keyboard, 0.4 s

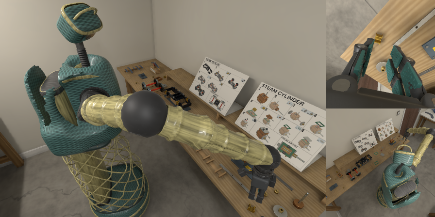R 373 754 387, 11 99 -5, 54 -1 84, 36. Base. Camera 883, -2 60 80, 100 4 0

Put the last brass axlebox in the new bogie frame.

> d4 f57 s17 i2 q1 j6
